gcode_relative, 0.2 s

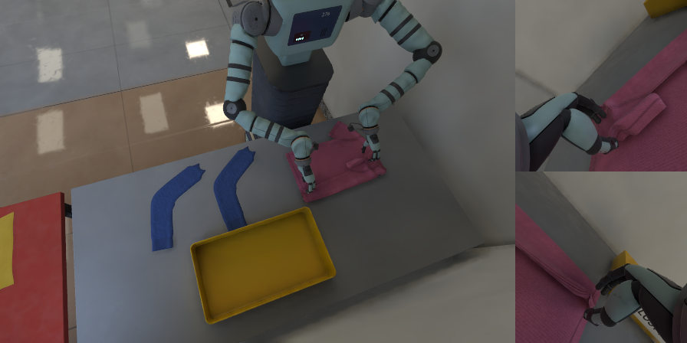R 568 -144 48, 16 0 -99, 99 0 16, 36, tips 13 15 104, 18 64 106, 3 64 106. L 519 177 49, 16 3 -99, -97 -17 -17, 36, tips 12 -15 105, 18 -64 105, 3 -64 105. Base. Camera 813 -488 998, -36 16 -92, 31 95 4

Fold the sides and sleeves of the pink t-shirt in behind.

T1 G91 G1 X-6.4 Y0.1 Z20.0 A0.1 B1.4 C0.0 S35.7
T2 G91 G1 X-5.1 Y-0.1 Z19.3 A-0.2 B1.5 C-0.1 S36.1
